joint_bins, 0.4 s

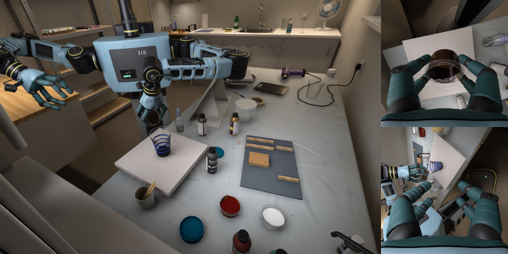R joints 64 120 -53 135 -31 71 -68, 297 -259 335, 12 69 -71, -12 -70 -70, 48, tips 18 -32 131, 19 32 131, -19 32 131, -19 -32 131. L joints 85 39 -83 124 104 -86 32, 305 43 215, -25 -19 -95, -61 79 0, 47, tips 19 32 131, 19 -32 131, -19 -32 130, -19 31 131. Torso joints 676. Base. Camera 961 136 602, -82 8 -57, 14 99 -6

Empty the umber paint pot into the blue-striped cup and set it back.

128 128 128 128 128 128 128 109 128 128 128 128 128 128 128 128 128 128 128 128 147 99 112 142 95 109 172 74 128 128 128 128 128 128 128 128 128 128 128 128 128 128 128 128
